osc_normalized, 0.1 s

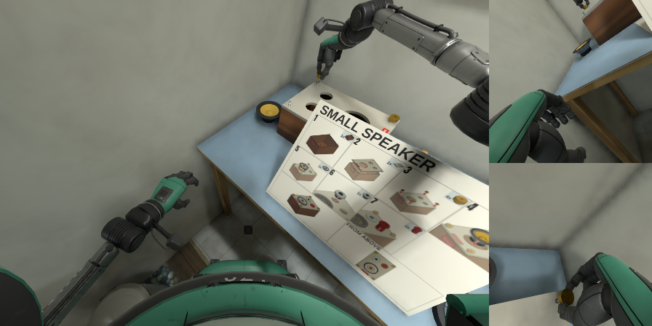R 733 -273 177, 0 -1 -100, 100 8 0, 11, tips 15 28 124, 15 61 125, 6 45 62, -10 42 56, -22 42 51. L 369 166 -6, 39 -15 -91, -84 35 -41, 46, tips 15 -17 124, 21 -77 125, 4 -77 125, -13 -77 121, -27 -79 109. Base. Head 0 50. Camera 122 -10 527, 56 1 -83, 0 -100 -1

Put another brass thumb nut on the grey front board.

[0.001, -0.001, -0.007, 0.000, 0.000, 0.000, 1.00, 0.000, 0.000, 0.000, 0.000, 0.000, 0.000, 0.000, 0.000, 0.000, 0.000, 0.000, 0.000, 0.000, 0.000, 0.000, 0.000, 0.000, 0.000, 0.000, 0.000, 0.000, 0.04, 0.000, 0.000, 0.000, 0.000, 0.000, 0.000, 0.000, 0.000, 0.000, 0.000, 0.000, 0.000, 0.000, 0.000, 0.000, 0.000, 0.000, 0.000, 0.000, 0.000]
